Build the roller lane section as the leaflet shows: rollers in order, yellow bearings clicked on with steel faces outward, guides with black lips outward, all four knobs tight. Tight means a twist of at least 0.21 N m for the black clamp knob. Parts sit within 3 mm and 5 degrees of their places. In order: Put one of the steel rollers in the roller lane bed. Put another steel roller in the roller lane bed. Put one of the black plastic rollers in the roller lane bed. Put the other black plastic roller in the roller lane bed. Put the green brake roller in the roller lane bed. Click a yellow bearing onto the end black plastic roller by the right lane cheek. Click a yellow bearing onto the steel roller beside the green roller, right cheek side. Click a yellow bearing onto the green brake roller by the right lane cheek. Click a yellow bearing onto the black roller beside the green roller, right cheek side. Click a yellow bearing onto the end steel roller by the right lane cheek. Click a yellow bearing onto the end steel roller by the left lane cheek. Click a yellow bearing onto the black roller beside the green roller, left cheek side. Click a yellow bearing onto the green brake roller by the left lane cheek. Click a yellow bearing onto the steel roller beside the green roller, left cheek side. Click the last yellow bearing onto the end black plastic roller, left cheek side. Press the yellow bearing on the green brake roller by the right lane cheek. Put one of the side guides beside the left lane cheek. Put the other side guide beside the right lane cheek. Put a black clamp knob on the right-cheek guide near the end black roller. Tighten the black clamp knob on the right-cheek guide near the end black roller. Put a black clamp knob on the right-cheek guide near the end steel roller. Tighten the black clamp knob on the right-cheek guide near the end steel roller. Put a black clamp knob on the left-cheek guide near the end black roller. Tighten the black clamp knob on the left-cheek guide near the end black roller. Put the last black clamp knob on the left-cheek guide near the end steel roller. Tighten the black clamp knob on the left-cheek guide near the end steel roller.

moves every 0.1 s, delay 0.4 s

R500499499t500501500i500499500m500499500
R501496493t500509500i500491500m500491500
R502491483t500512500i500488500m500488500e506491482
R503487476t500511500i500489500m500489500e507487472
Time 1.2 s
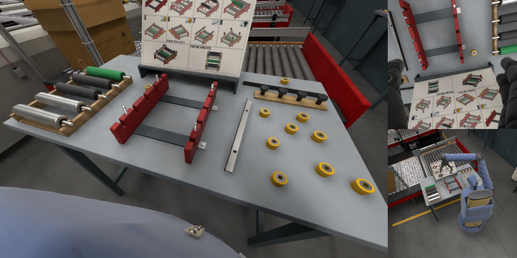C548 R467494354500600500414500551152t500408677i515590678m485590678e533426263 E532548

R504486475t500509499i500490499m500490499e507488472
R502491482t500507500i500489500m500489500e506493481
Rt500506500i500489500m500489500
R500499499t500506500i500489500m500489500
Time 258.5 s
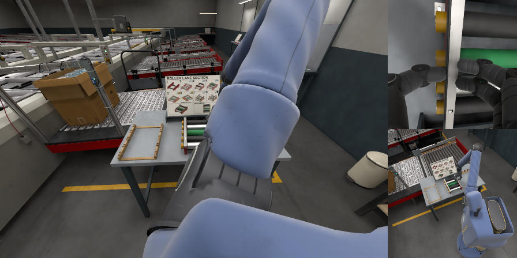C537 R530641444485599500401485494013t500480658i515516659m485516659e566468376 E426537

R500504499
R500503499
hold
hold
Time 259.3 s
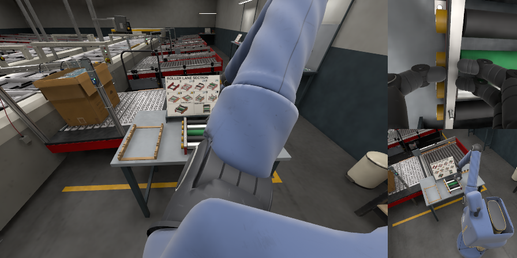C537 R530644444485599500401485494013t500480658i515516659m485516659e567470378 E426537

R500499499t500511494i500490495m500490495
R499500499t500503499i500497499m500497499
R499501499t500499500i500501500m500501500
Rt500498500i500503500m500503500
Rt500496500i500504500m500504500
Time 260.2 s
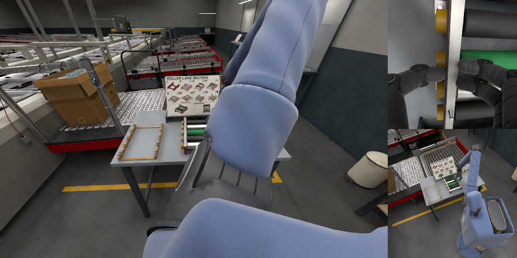C537 R530644444485599500401485494016t500479658i515517659m485517659e567470378 E426537

hold
hold
hold
hold
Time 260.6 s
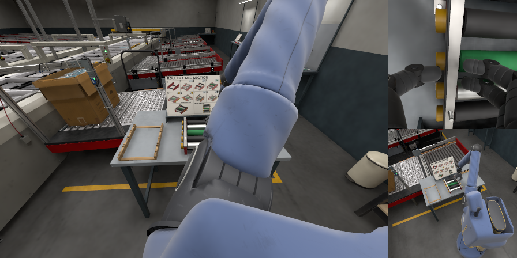C537 R530645444485599500401485494031t500472658i515525660m485525660e567471378 E426537

hold
R500486499501497500500t500496500i500504500m500504500
R502475502502492500500t500495500
R513474516503480499500t500497500
R525482532504468498500
R531491542504462498500t500501500
R532498543505461497500
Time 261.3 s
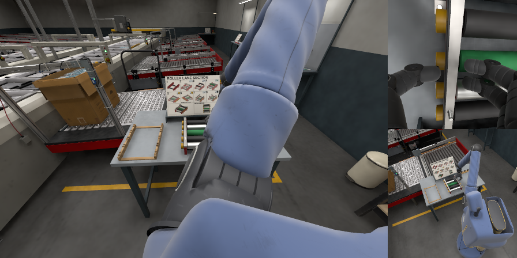C537 R530643444485599500401485492033t500471659i515527660m485527660e566469377 E426537

R532499542505459497500e469514528
R530498539504459497500e469516529
R530497539504459497500e472520529
R530498539504460498500e476525529
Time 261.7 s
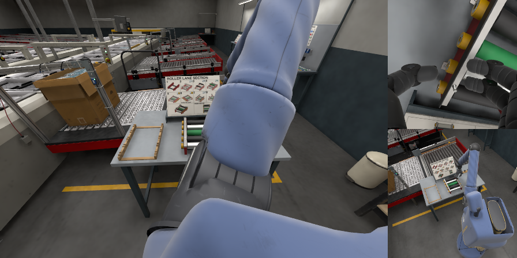C537 R539635456488599499413489453040t500468659i515530660m485530660e559466379 E426537

R532501540504459498500
R531506540503459497500
R530516539503460497500
R526525535502463497500
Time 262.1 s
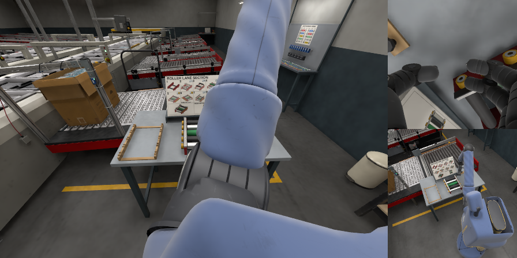C537 R552635474493600498456495410039t500468659i515530660m485530660e546471389 E426537

R519528522502472498500
R511525511502482499500
R504513502502492500500
hold
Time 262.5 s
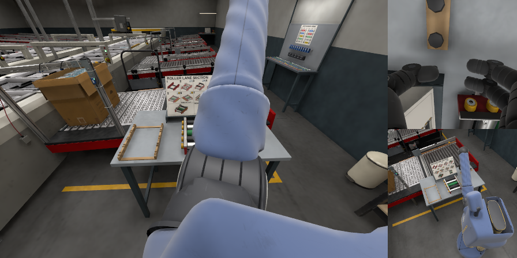C537 R565639492497600498515499401039t500468659i515530660m485530660e537484401 E426537

R500498498
hold
hold
R500499500
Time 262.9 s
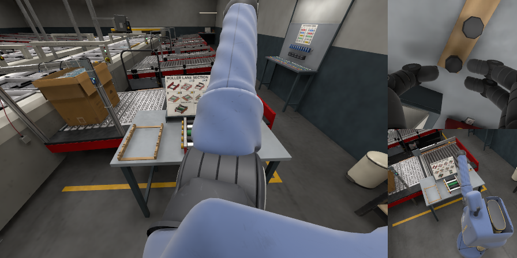C537 R570649499499600499544499410039t500468659i515530660m485530660e535496407 E426537

R500499500
hold
hold
R500498499
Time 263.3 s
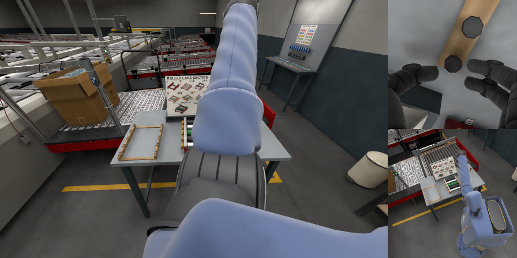C537 R570649499499600500544500410039t500468659i515530660m485530660e535496408 E426537

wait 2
R502505500500499499500t500502499i500499499m500499499
R504511502t500504499i500497499m500496499
R503514501t500502499i500498499m500498499
R502513500t500504499i500496499m500496499
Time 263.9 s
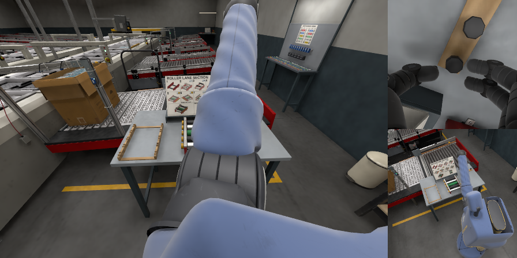C537 R570649499499600500544500410039t500468659i515530660m485530660e535496408 E426537

R501507499t500499501i500500501m500501501
Ri500501501m500501501
hold
Rt500503500i500496500m500496500
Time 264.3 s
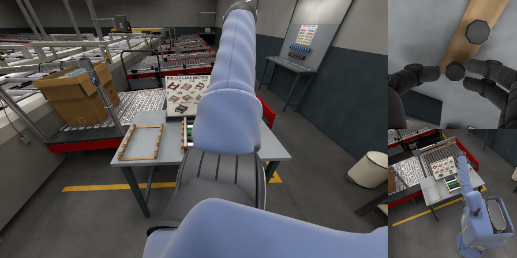C537 R571655500500600499544499410034t500471658i515528659m485528659e536499409 E426537

Rt500512500i500488500m500489500
Rt500505499i500496499m500496499
Rt500501500i500498500m500498500
Rt500499499i500497499m500497499
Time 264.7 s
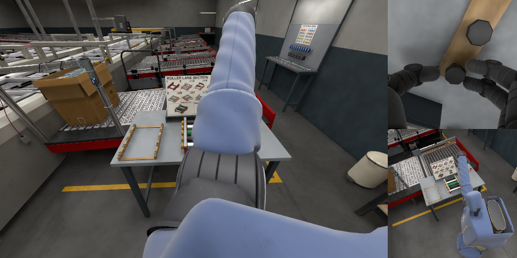C537 R571656500500600500544500410035t500470659i515528660m485528660e536501410 E426537

Rt500507496i500491497m500491497
Rt500514492i500486494m500486494
Rt500511494i500490495m500489495
Rt500511494i500490495m500489495
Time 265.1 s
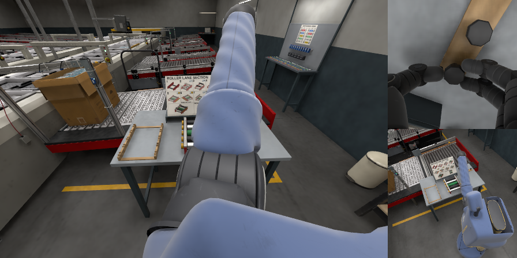C537 R571656500500600500544500410024t500476658i515522660m485523660e536501410 E426537

Rt500512494i500489494m500487494
Rt500513493i500488494
Rt500515493i500485494m500484493
hold
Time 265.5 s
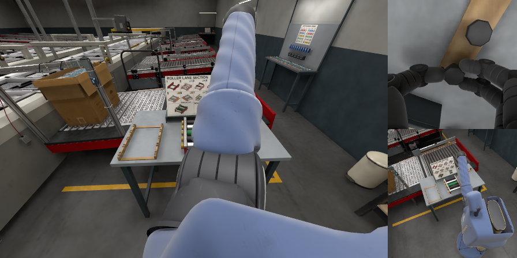C537 R571656500500600499544500410018t500479657i515519659m485520659e536501410 E426537

R500496499500499500500
R499485499501497500500
R497471497501493500500
R489454491501481500500
R480445483500469500500t500514493i500487493m500486493
R474443478499462500500t500511495i500489495m500488495
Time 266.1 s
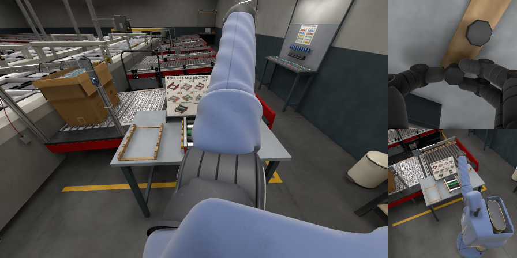C537 R571656500500600499545499411017t500479657i515518660m485519660e536501410 E426537

R471447474499458501500t500513494i500488494m500487494
R466458471499457501500t500515493i500486493m500485493
R461470467499457501500t500516492i500486492m500484492
R456485463498458501500e446489492
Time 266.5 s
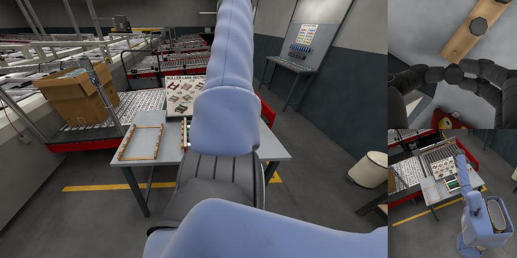C537 R566639497501600501567501426017t500479657i515518660m485519660e527487404 E426537

R453497461498458501500e443497494
R455512462499459501500
R459524465499462501500
R472528474499472501500
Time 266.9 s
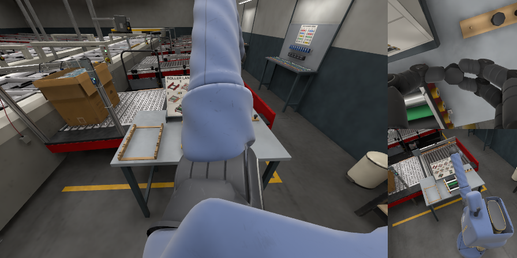C537 R552622485501600502598500479017t500479657i515518660m485519660e506472397 E426537

R484525485499482501500
R494515492499491501500
hold
Rt500512494i500488494m500487493
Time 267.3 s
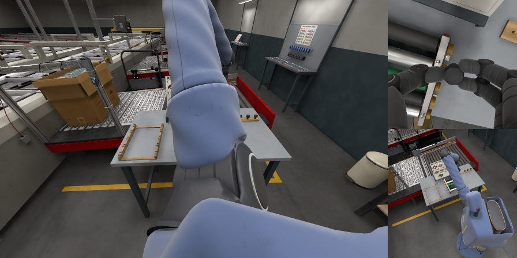C537 R533626469501600501593499538017t500479657i515518660m485519660e481471393 E426537

Rt500510496i500490495m500489495
hold
hold
hold
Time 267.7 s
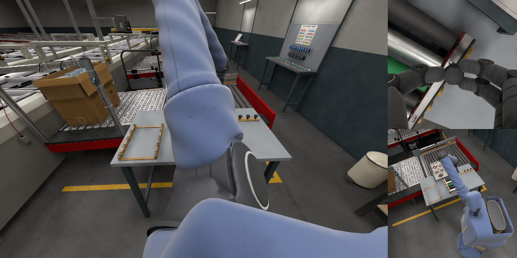C537 R529634465500600500585500553017t500479657i515518660m485519660e476475394 E426537

R502498498
hold
hold
hold
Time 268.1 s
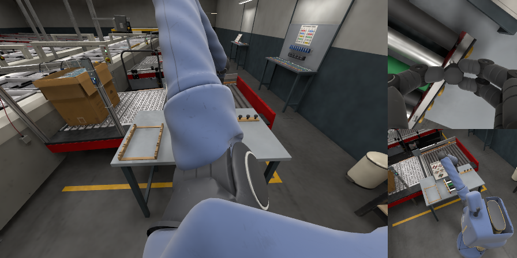C537 R529634465500600500585500553018t500478658i515518660m485519660e477475395 E426537

R499500498
R498501498
R498502497500498500500
R499502497500492500500
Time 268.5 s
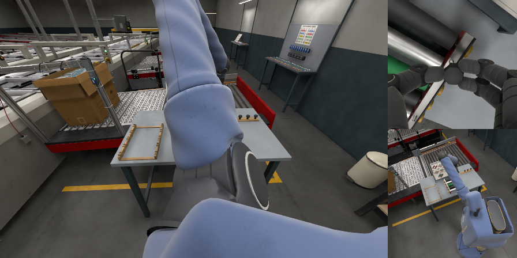C537 R529633465500600500585500553018t500478658i515518660m485519660e477475395 E426537

R500502498500486500500
R500501499500483500500t500512495i500489495m500488494e494514508
R501501499500483501500t500514493i500488494m500487493
R501500498500483501500t500515492i500486493m500485492
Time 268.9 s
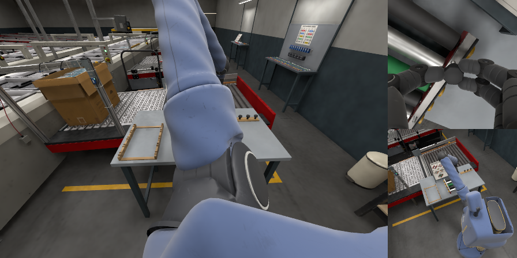C537 R528635464500600500584500555018t500478658i515518660m485519660e476475395 E426537

R501500498500483500500t500516492
R501500498501483500500i500486492
R501500499501483500500
R501501499500487500500e497514508
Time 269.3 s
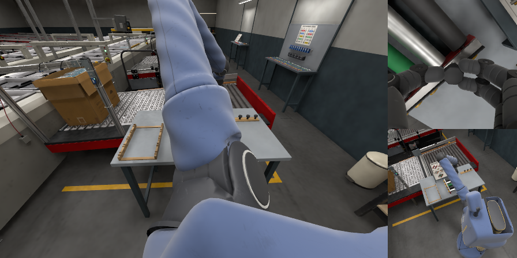C537 R528636464500600500570500571018t500478658i515518660m485519660e473479396 E426537

R501503499500490500500
R501504499500492501500t500514493i500487493
R501504499500492501500t500511495i500490495m500488494
R502502498500495500500m500489494
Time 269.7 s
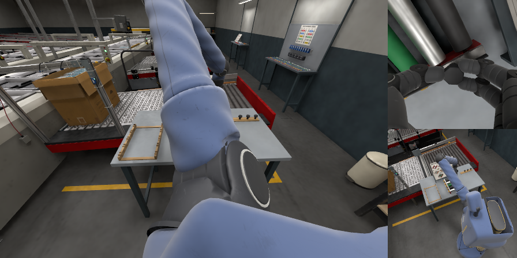C537 R528637464500600500549500587017t500478658i515518659m485519660e470481397 E426537

R501500498500498500500m500488494
Rt500513494i500488494m500487493
Rt500515493i500486493m500485492
R501500499500502500500t500516493m500484492
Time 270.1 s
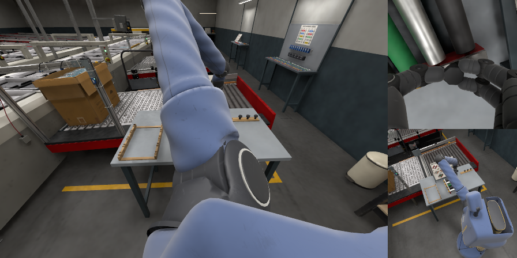C537 R528639464499600500536500593017t500478657i515518659m485519660e468484398 E426537

R501500499500518500500
R501500499500538499500e518493501
R501501499500549499500
R500501499500553500500
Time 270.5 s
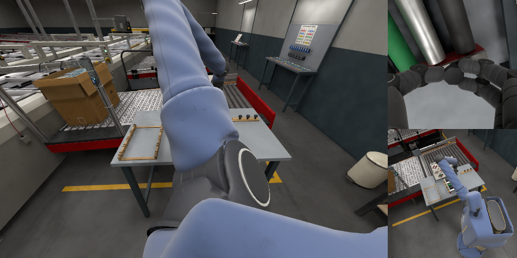C537 R528639464499600500535500594017t500478657i515518659m485519660e468485399 E426537

R501501499501554500500e528489500
R501501499500553499500
R500501499500554499500
R500501499500554499500
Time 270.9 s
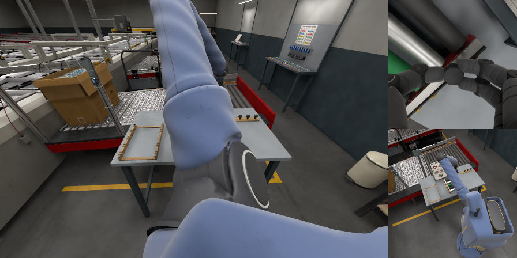C537 R528639465500600499579501561017t500478657i515518659m485519660e474480398 E426537

R501501498500555500500e531494500
R500502498500556500500
R500502498500555499500
R500502498499555499500
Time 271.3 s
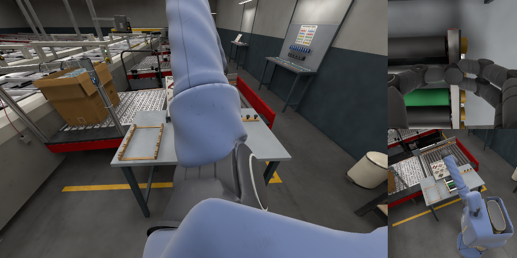C537 R528639465500600500599500487017t500479657i515518659m485519660e486473396 E426537

R500502498499556499500e534500501
R500502498500556499500
R500502498500555499500
R499502497500555500500e535505502
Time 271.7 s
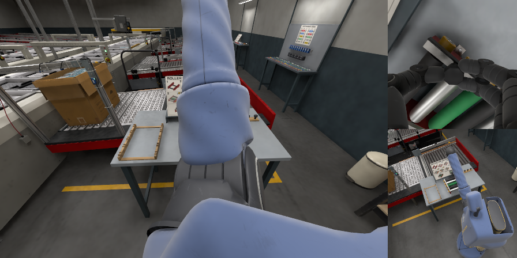C537 R528638465499600500559500419017t500479657i515518659m485519660e499468393 E426537

R499503497499555500500
R499503497499556500500
R499503497499556499500e533510502
R498503497499556499500
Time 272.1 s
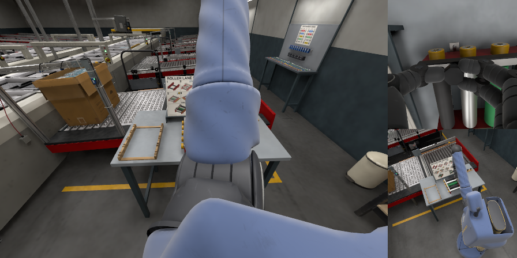C537 R529638466499600500481500402017t500479657i515518659m485519660e514465391 E426537

R498503498500555499500
R498503498500555500500e532514503
R498503498499555500500
R497503498499556500500t500515494i500486492m500484491
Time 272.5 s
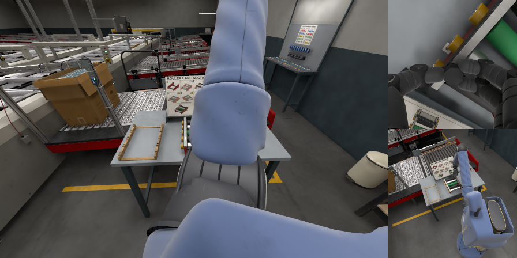C537 R529638465499600500415499447017t500479657i515518659m485519660e528466390 E426537

R497503498499555499500e529518504
R497503498500554499500
R497502498500545499500t500508497i500492496m500491496
R497499498500528500500t500501500i500499500m500499500
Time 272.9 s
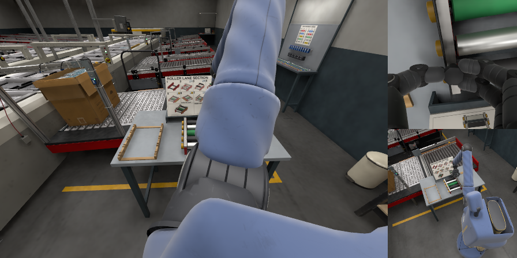C537 R529638465499600500403499525017t500479657i515517659m485519659e542468388 E426537

R497498498t500499500i500501500m500501500
R498498498500496500500t500498500i500503500m500502500e493503505
R498498498500481500500t500497500i500504500m500503500e485500507
R499498498500464500500t500495500i500508500m500507500
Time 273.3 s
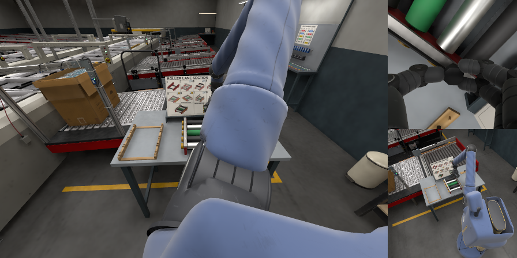C537 R529638465500600500442500582017t500478657i515517659m485519659e555473387 E426537

R500498499500452501500t500494501m500507500
R501499500500447501500m500506500e469495508
R501498500501447501500t500499501m500502500
R501498500501448500500t500501500
